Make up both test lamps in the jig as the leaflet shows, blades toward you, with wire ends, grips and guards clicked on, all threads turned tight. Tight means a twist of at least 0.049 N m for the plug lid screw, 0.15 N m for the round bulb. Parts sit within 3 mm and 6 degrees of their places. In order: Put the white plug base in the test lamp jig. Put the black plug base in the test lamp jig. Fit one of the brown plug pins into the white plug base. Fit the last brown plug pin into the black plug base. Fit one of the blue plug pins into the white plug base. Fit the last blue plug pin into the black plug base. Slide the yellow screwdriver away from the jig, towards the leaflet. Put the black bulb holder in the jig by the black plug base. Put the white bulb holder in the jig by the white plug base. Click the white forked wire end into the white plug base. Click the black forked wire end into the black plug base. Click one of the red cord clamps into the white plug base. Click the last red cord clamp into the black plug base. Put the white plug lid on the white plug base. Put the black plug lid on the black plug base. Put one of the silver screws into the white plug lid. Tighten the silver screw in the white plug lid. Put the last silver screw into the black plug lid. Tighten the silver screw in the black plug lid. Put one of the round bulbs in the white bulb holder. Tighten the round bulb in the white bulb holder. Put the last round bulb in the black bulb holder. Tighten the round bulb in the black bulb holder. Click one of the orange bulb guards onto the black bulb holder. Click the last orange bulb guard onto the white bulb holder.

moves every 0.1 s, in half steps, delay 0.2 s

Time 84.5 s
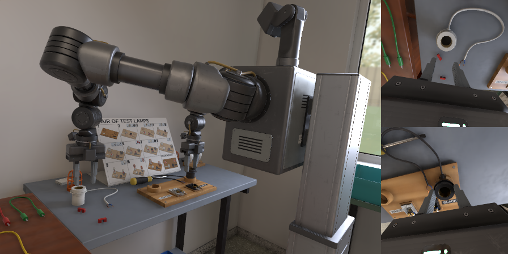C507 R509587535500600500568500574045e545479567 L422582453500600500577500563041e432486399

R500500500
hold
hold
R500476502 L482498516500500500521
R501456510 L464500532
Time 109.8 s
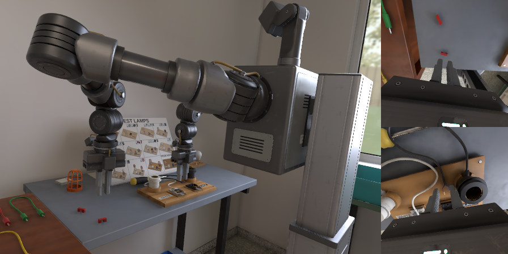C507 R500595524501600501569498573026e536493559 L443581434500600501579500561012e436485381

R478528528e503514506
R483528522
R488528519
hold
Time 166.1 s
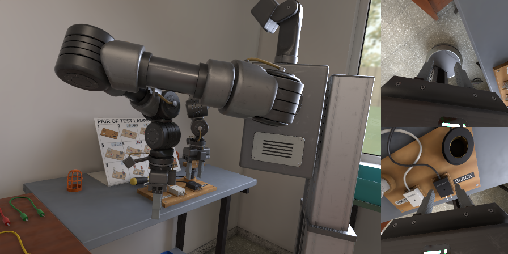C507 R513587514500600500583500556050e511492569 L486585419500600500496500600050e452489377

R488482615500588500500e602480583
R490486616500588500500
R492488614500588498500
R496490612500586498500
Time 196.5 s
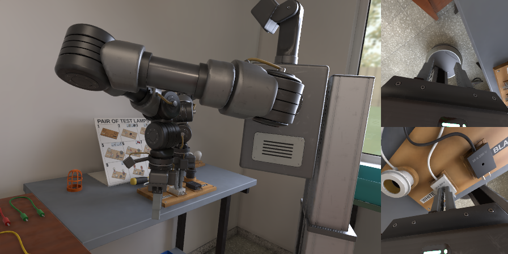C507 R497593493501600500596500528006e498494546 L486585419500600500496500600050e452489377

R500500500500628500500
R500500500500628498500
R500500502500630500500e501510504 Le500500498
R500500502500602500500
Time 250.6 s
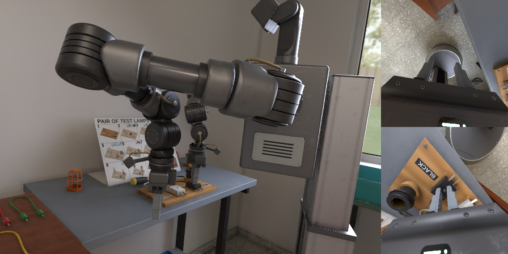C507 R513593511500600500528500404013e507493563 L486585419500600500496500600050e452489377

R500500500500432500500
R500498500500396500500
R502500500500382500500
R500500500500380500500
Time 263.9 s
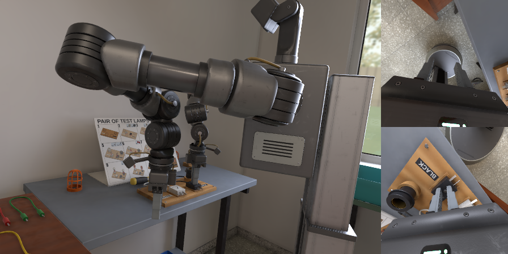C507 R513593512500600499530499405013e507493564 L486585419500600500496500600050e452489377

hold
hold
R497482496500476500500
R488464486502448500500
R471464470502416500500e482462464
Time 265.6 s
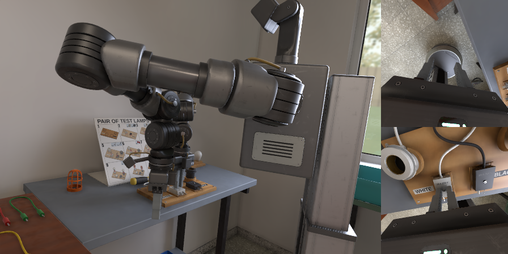C507 R497593494500600500565500576013e497489544 L486585419500600500496500600050e452489377

hold
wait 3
R500500500500500500487
hold
hold
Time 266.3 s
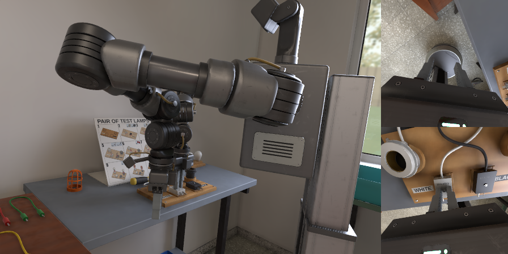C507 R497593494500600500563500578013e497490544 L486585419500600500496500600050e452489377

hold
R502500500500526500500
R502500500500574500500
R502500500500612500500e501510506
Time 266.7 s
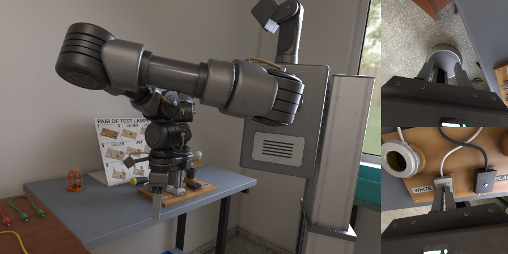C507 R497593494500600500563500578006e497490544 L486585419500600500496500600050e452489377

R502500500500624500500
R502500500500628500500e501510506
R502500500500628500500
R500500500500612498500
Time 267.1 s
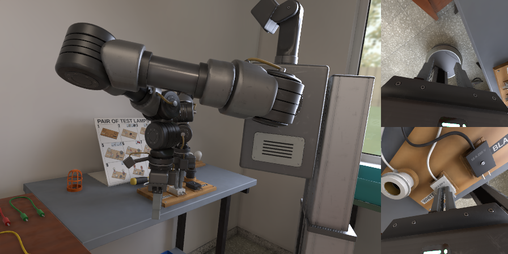C507 R497593494500600500597500525006e497492545 L486585419500600500496500600050e452489377

R500500500500584498500e500504502
R500500500500556500500
R500500500500534502500
R500500500500520500500
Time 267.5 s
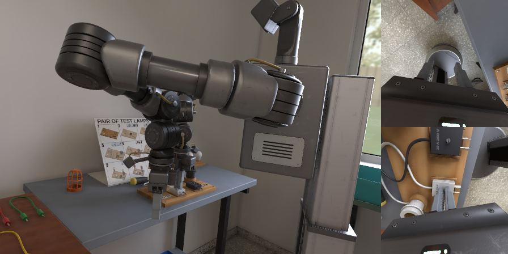C507 R497593494500600500587500452006e498494546 L486585419500600500496500600050e452489377

hold
hold
hold
R500500500500500500510
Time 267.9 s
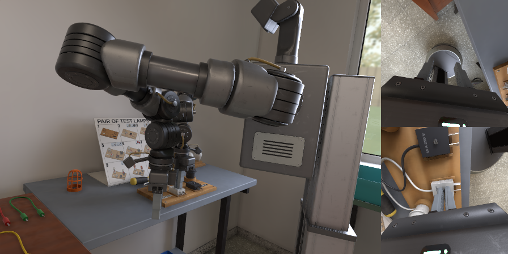C507 R497593494500600500578500437006e498494546 L486585419500600500496500600050e452489377

R500500500500500500507
hold
hold
R502500500
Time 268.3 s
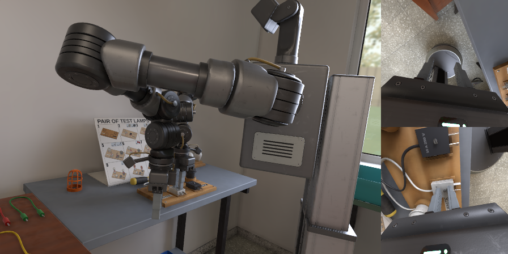C507 R497593494500600500578500437015e498494546 L486585419500600500496500600050e452489377

hold
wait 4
R501476512500494500540 L478496515
R502456531500486500540 L454490531
R506452565500478500540 L428484547
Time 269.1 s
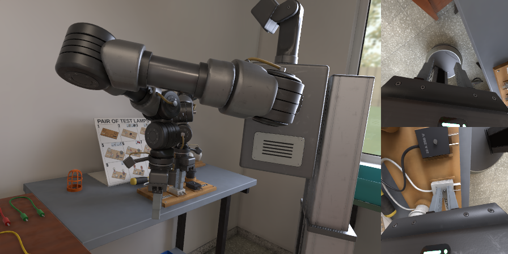C507 R497593494500600500578500437013e498494546 L486585419500600500496500600050e452489377

R508464598500470500531 L414482558
R509476618500468500500e569470607 L405480565
R511484622500468500500e578478604 L405482565
R511488620500468500500e583484597 L407482563
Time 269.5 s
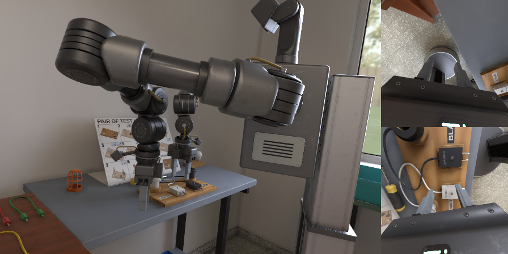C507 R498585505500600500586500449060e504487558 L473582427500600500496500600050e452486377

R511488618500466500500e588488590 L410482559
R511488620500466500500 L421482553
R511488620500466500500 L436486542
R509488618500468500500 L454490529
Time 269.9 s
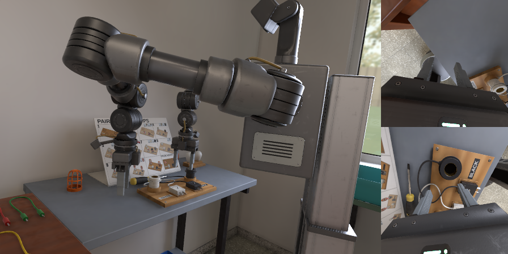C507 R500582529500600500595500470062e521483578 L454579440500600500496500600050e452484385

R509488618502468500500 L469494518
R509488618502466500500e583494545 L485498508
R509486618502466500500e580494538
R511488620502466500500e575496531
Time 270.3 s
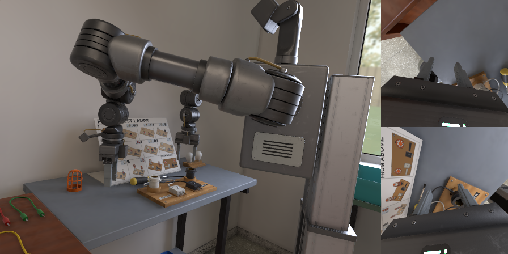C507 R502580554500600499600500492062e540483593 L444577446500600500496500600050e452483391

R511488620502466500500e564500524
R509488620500468500500e556498519
R509488620500466500500e545498514
R508494612502466500500e537510513
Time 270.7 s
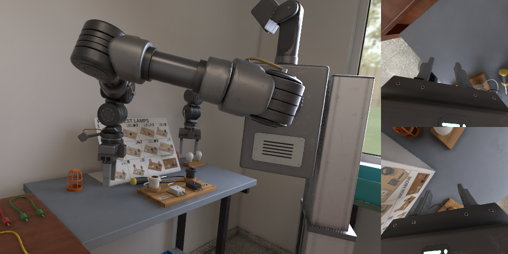C507 R504578578500600500599500516062e555482599 L444577447500600500496500600050e452483392

R508500600502466500500e523516509
R506510577502468500500e509516505
R505520555502468500500
R502522529502474500500
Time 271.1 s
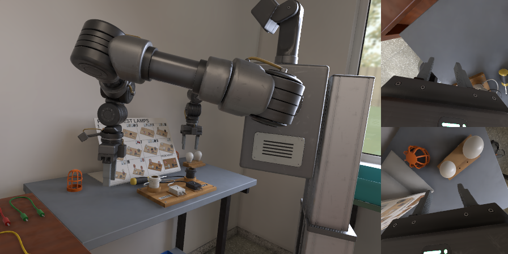C507 R507576603500600499591500541062e563484602 L444577447500600500496500600050e452483391

R501518510502480500500
R498512500e500514502
R498508500e505520505
R500504500500500500500e502514502
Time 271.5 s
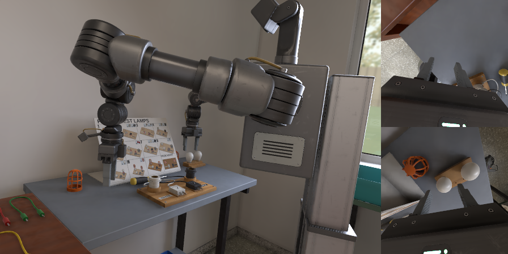C507 R507580608500600500584500555062e562486602 L444577447500600500496500600050e452483391

hold
hold
hold
hold
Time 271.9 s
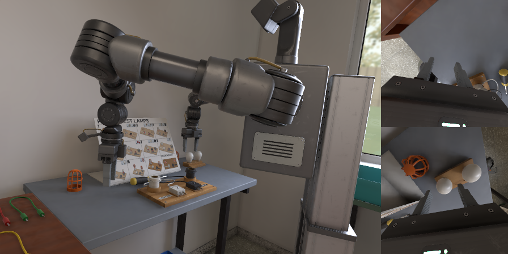C507 R507581608500600500583500556062e563488602 L444577447500600500496500600050e452483391

hold
R502518498
R502536496
R502546496
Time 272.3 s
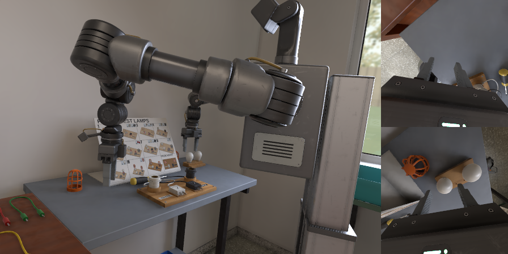C507 R507581608500600500583500556062e563488602 L444576447500600500496500600050e452483391

R498542500
R500532500
R500522500e502522502
R500512500
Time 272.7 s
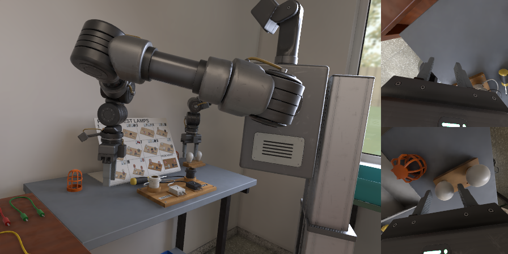C507 R507590608500600500583500556062e561492602 L444577447500600500496500600050e452483391

R500508500
hold
hold
hold
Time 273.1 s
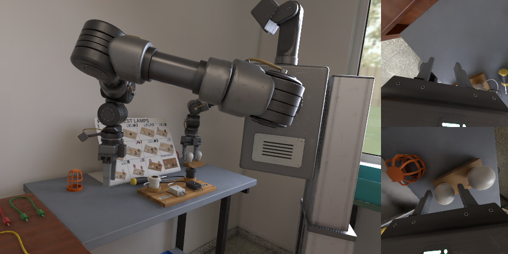C507 R507593608500600500583500556062e561495603 L444576447500600500496500600050e452483391

hold
hold
R500500500500500500477
hold
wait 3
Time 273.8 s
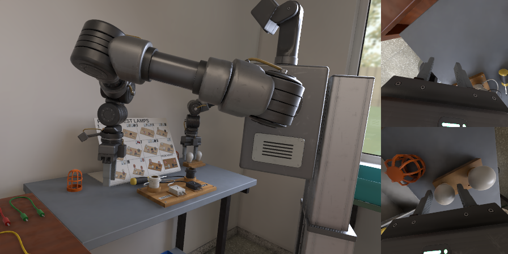C507 R507593608500600500583500556052e561495603 L444577447500600500496500600050e452483391

hold
R502484500500490500495
R502460498500474500500
R495440479500452500500
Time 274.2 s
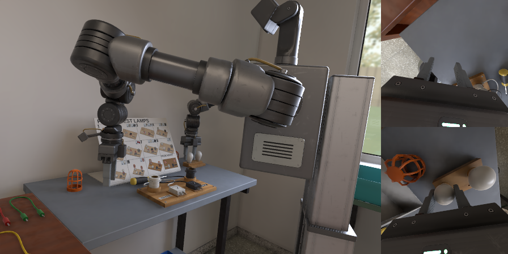C507 R507593608500600500583500556043e561495603 L444577447500600500496500600050e452483391

R483438443500432500500
R473450412500418500500
R469468395500414500500
R467480389500412500500e448470479
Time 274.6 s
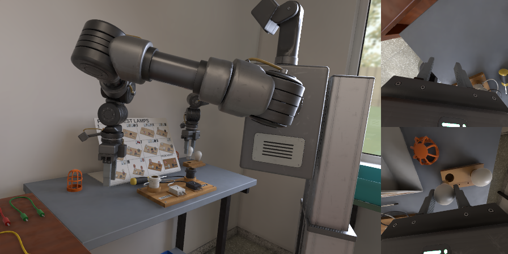C507 R505582601500600500557500582043e562490602 L444576447500600500496500600050e452483391

R466484387500412500500
R467486389500414500500
R467486389498414500500
R467486389498414498500
